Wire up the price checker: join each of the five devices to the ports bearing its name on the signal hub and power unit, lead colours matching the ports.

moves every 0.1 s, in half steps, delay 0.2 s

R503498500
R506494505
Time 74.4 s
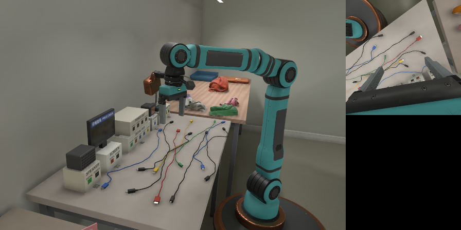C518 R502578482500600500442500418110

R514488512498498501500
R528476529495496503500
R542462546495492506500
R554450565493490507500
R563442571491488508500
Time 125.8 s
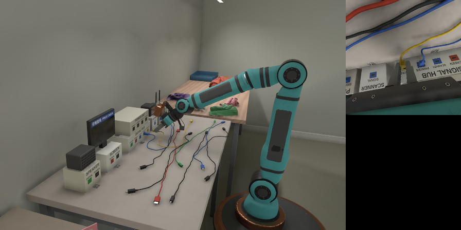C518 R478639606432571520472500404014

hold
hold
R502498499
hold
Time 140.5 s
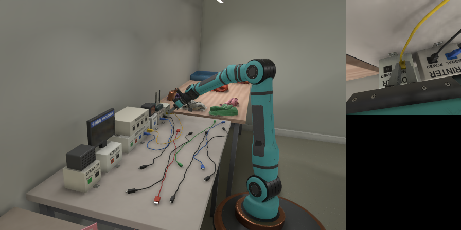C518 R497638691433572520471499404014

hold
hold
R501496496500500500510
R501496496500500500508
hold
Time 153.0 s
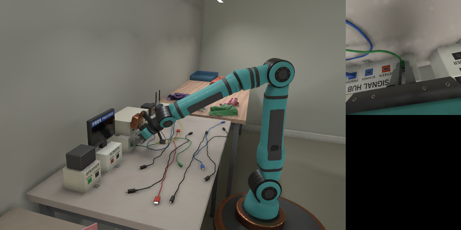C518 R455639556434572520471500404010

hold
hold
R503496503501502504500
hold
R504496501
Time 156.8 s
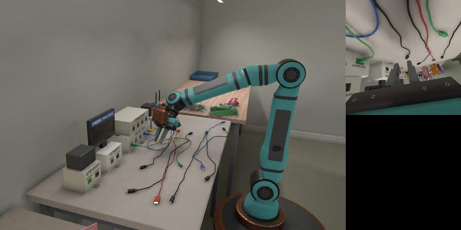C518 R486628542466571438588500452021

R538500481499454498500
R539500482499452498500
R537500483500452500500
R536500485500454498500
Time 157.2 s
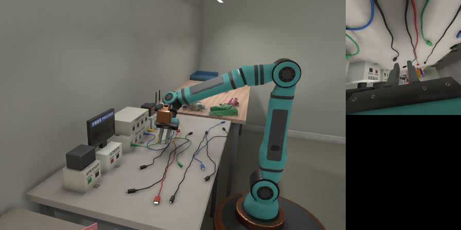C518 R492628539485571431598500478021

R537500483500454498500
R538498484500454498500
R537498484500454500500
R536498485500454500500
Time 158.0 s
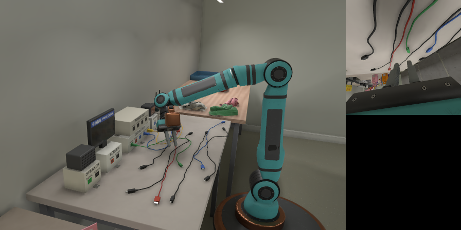C518 R505629533524571434594500534021

R512498494499486497500
hold
hold
hold
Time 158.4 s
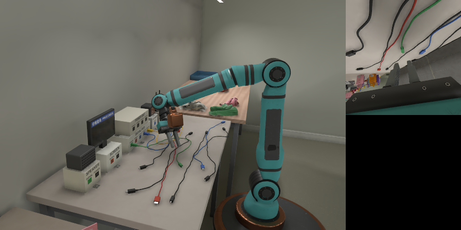C518 R508629531534571438588500548021

hold
hold
R503498499
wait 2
R508510491499502502500
R513524482499506502500
R523546467499510502500
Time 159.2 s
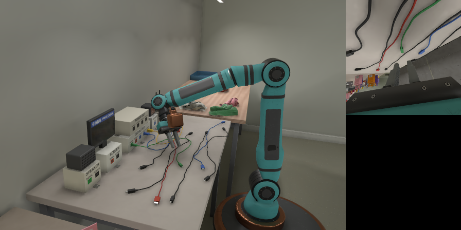C518 R509629531535571439587499549021

R527560458499514502500
R526566459499512502500
R520560470502510501500
R511546481
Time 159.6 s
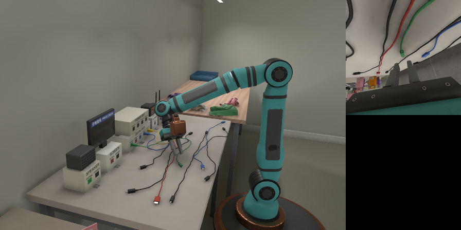C518 R512638525531571436590500544021

R508530488500502500500
R504514495
R503504499
hold
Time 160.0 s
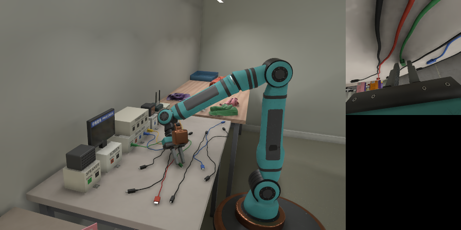C518 R514646522529571436591500541021

hold
R502498501500500500479
hold
hold
hold
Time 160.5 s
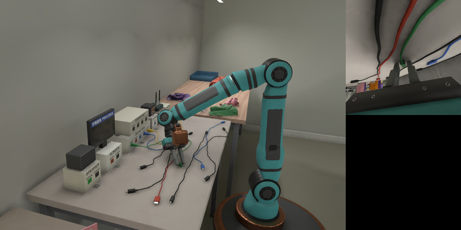C518 R514646521529571435591500541015

R502492501
R504480502
R502458501499506502500
R501434503499516502500
R498416504499528502500
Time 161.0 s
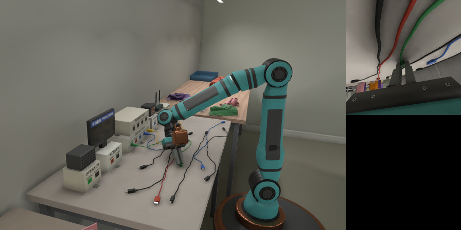C518 R514645522529571435591500541010

R497412503500538500500
R492420497500544500500
R484432489500548500500
R474450480500548500500
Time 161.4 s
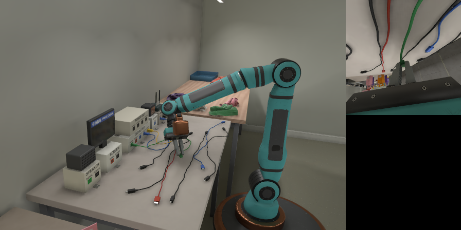C518 R513633522519571432596500528010

R464468469500548502500
R454484459500548502500
R445496451500548502500
R441504445498548502500
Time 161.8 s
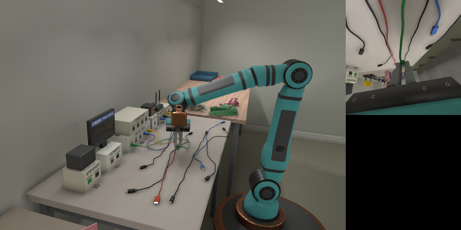C518 R509623519499571430600500499010

R438508441498546502500
R439510442499548502500
R438510442501548502500
R439510442501548502500
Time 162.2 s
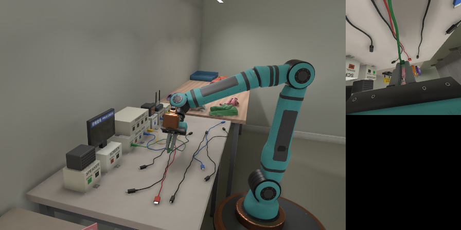C518 R499623510479571433595500470010

R439508443501546502500
R439510443499546503500
R438510443498548501500
R438510444500548500500
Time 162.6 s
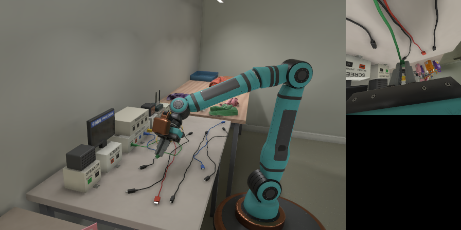C518 R487625500461571442583500444010

R440510443501548501500
R442508445500544503500
R446506449500542503500
R452506454499538502500
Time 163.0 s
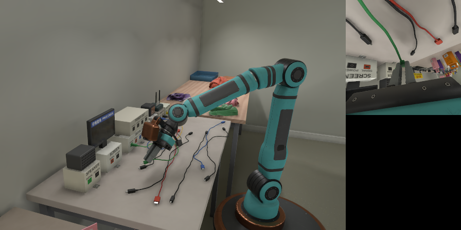C518 R476628490446571456563500423010

R455506456499536502500
R458506457499536502500
R456504457499536502500
R454504455500538500500
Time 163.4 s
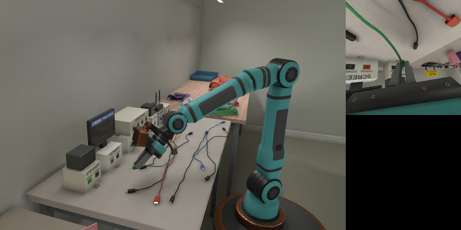C518 R467629482436571470543500410010

R450504455500540500500
R445506451499544502500
R443508451500546502500
R440510457500546502500
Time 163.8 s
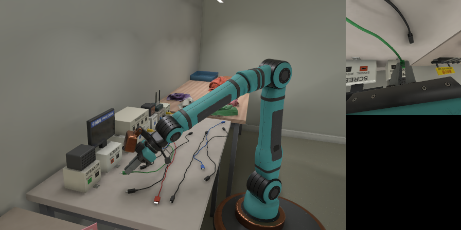C518 R458631474431571485521500402010

R440514467500546502500
R444518484500542502500
R448520499500538502500
R451518508500530502500
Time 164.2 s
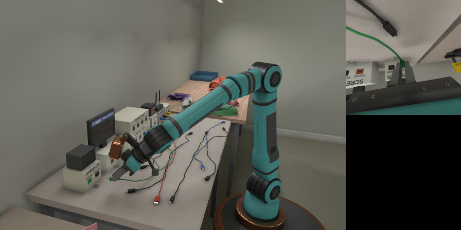C518 R447633466430571505494500400010

R454514513500522500500
R464508513500514500500
R474502511
R487498506
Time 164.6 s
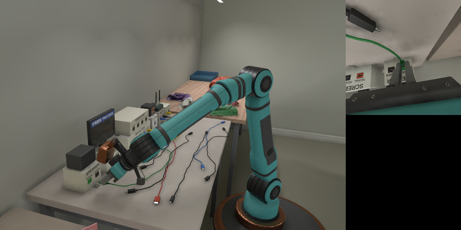C518 R438637466432571518474500403010

hold
hold
hold
R501496502
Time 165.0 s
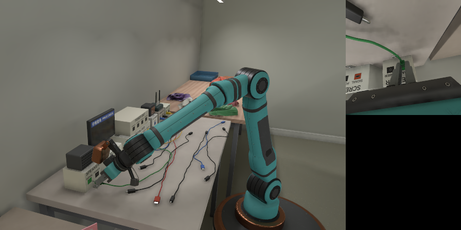C518 R434638467432571521471500404010

R496498501
R492498502
R490498503
R490496503
R490496503
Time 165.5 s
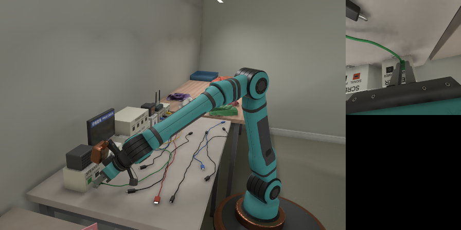C518 R433638468432571521471500404010

R489498503
R489498505
R489496505
R487496506
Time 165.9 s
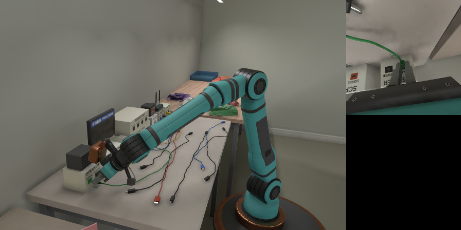C518 R431638468432571521471500404010

R483496505
R483496505
R481496506
R477496507
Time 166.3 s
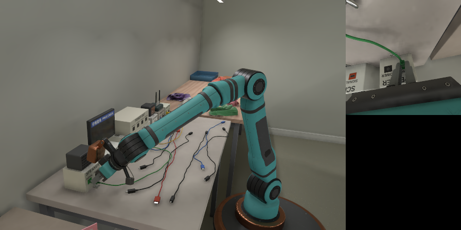C518 R430638468433572521471500404010

R475496508
R502498501501500502500
R504498501501500504500
R504498501
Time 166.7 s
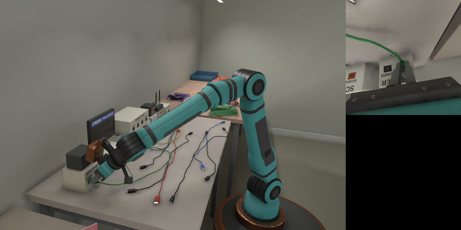C518 R429638469435573521471501404010

R502496501501500502500
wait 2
R502496501501500504500
R504496501
hold
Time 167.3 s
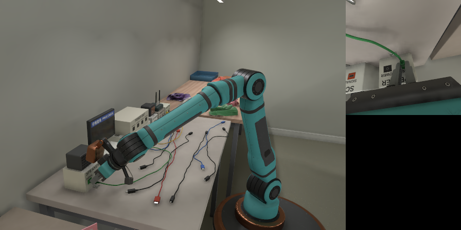C518 R429638469433572521471500404010

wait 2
R502496501
R499496502
R495496504
R491496505
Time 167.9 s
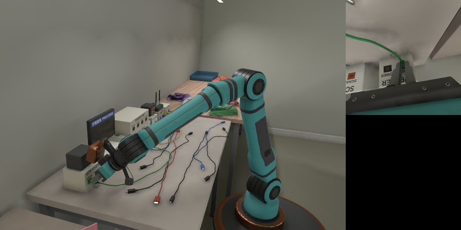C518 R429638469432570521471500404010

R489496505
R485496507
R481496508
R479496506
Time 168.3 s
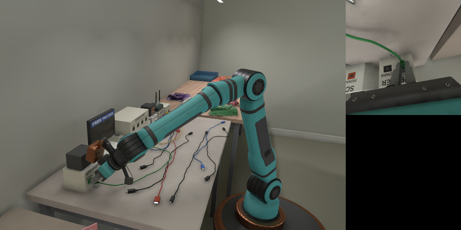C518 R429638469433572521471501404010

R477496507
R475498508
R475498508
R476498510
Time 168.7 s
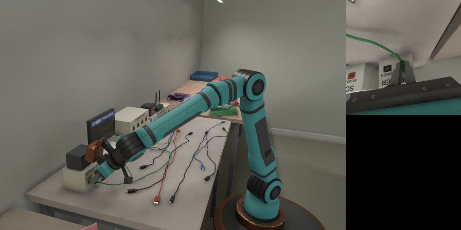C518 R429638469435573521471501404010

R501498502500500500500
hold
R501498502
hold
hold
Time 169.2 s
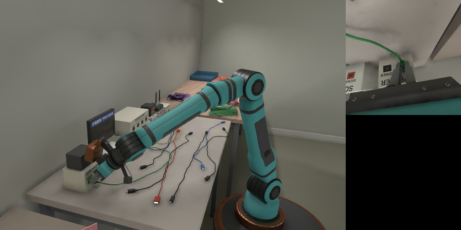C518 R429638469435573521471501404010

hold
R502496501500500500500
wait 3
R504496499500500500520
hold
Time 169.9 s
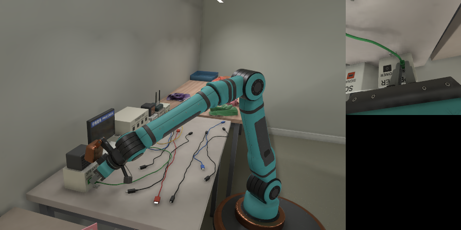C518 R429638469435573520471501404010

hold
hold
R502496501
R508490500
R516480497500498500500
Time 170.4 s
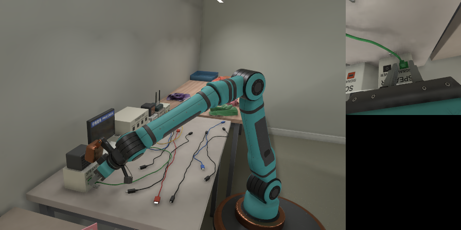C518 R429638468435573520471501404030

R531464491501488502500
R544452487501476502500
R552452485501464502500
R552460486500456500500
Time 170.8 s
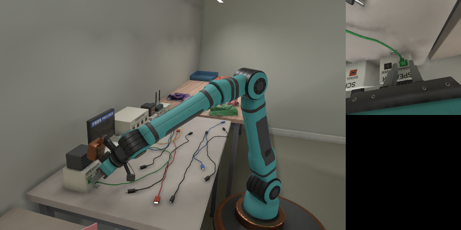C518 R432634468434573518475501403030

R553472489500452500500
R553478490498452500500
R556486494498452502500
R558492499498452502500
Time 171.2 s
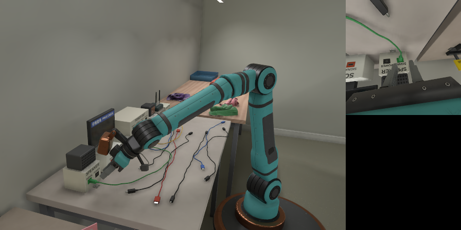C518 R441628465431572500501501400030

R560496501500452500500
R563496502500452500500
R562498502500454500500
R561502502498454499500
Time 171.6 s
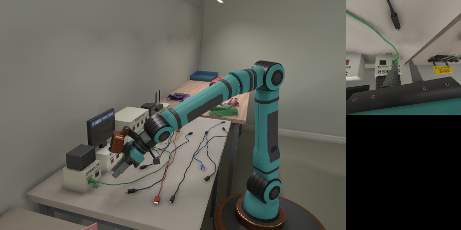C518 R451627465434572480530501405030

R560502502498454499500
R562500503499452502500
R564500502499452502500
R564498499499452502500
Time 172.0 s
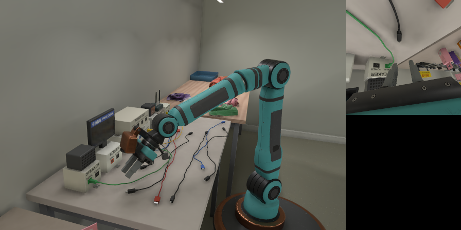C518 R461628465442572462555501416030

R564500501497452500500
R562498501499450499500
R565500503499450499500
R564500504500450500500
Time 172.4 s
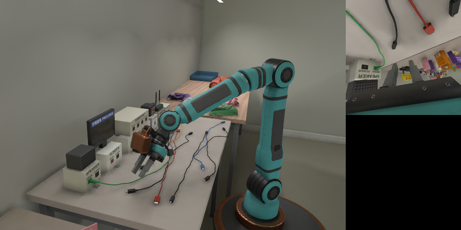C518 R472628465454571446577501436030

R564500503498452501500
R564500503500452500500
R559502503500456500500
R553502503499462498500
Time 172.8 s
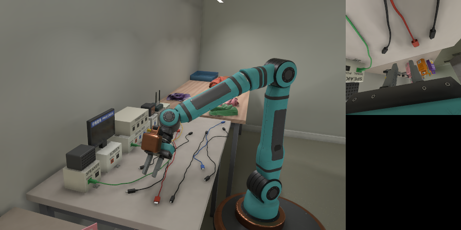C518 R483629466472571435592501461030

R540502502499470498500
R527500502500480498500
R516498501500488500500
hold
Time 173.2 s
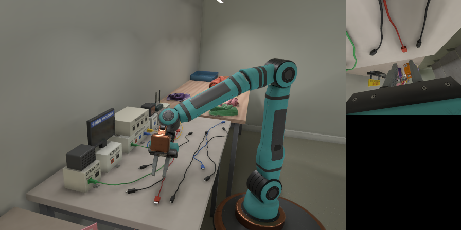C518 R491629466487571430598500482030

hold
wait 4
R500498502
hold
hold
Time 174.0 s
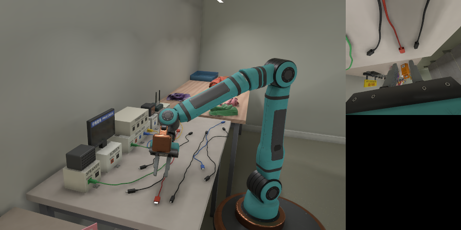C518 R493629466490571430599500486030

hold
R501508492
R499522480
R494546460
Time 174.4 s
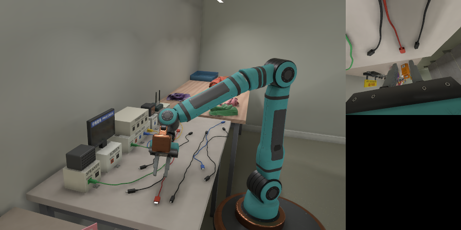C518 R492629467490571430599500486030

R493560451
R493566452500498500500
R497560462
R499544478
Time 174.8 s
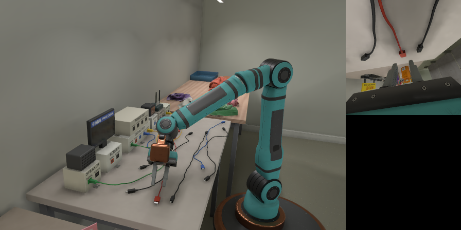C518 R491638460490571430599500486030

R500528488
R503512495
hold
hold
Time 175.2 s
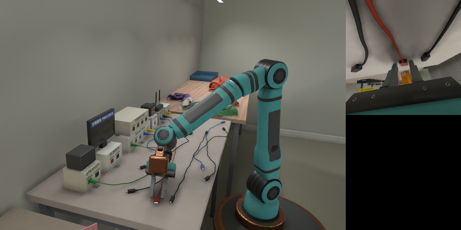C518 R490646456490571430599500487030

hold
R502498500500500500470
hold
hold
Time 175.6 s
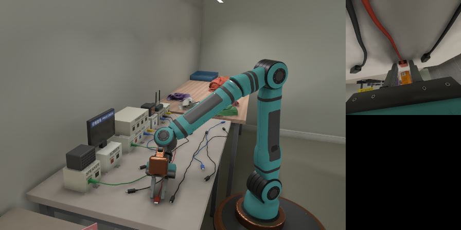C518 R491646456490571430599500487028

hold
R502496500
R502486502500502500500
R502472502500504500500
R503448504500514500500
R501430506500524500500
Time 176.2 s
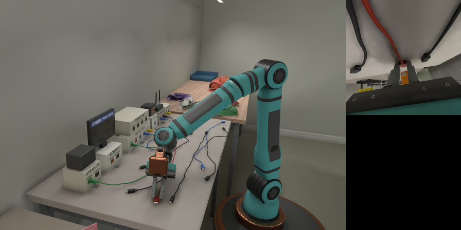C518 R491646456490571430599500486019

R499420508500536502500
R497424513500542502500
R491436519501546502500
R483452529498548501500
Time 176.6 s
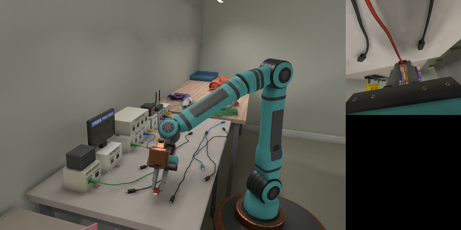C518 R490636456482571432597500474019

R474472541498548501500
R468486550500548500500
R461498559501548502500
R458504562501548502500
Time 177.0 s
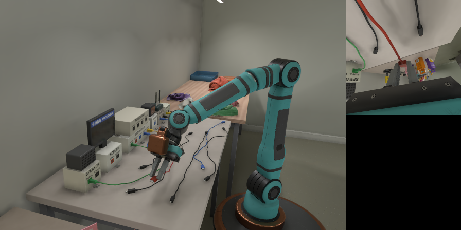C518 R487627461463571439585499448019

R456506566501548502500
R456508567501548501500
R456508568501548501500
R456508567502548501500
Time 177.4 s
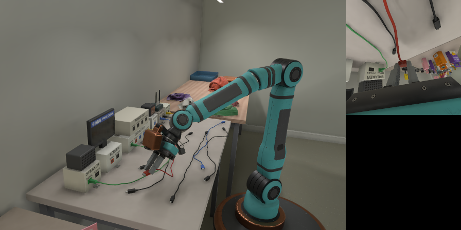C518 R480627472447571453567499425019

R456508567502548501500
R456510567502548501500
R457510568502548501500
R456510569500548500500
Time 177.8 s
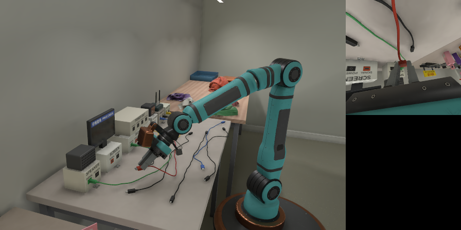C518 R472629483436571470542500409019

R456508568500548500500
R455510566502548502500
R454512562502548502500
R452516554502548500500
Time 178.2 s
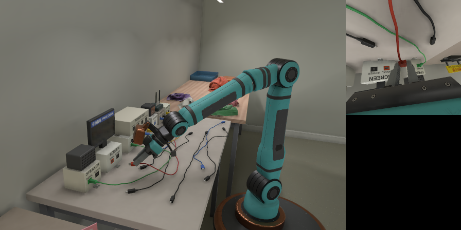C518 R464631495430571489515499401019

R452520542502544500500
R452520531502538500500
R455520524502530500500
R457514518502524500500
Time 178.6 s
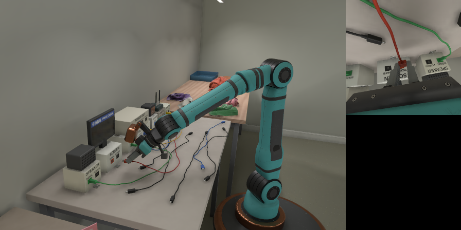C518 R455634504430571509487499401019

R466508514
R475502509
R489498505501502502500
hold
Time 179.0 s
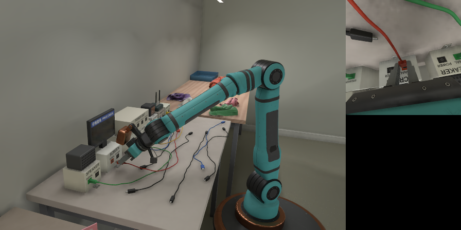C518 R447638508432571520471500404019

hold
hold
R501496502
R498496501
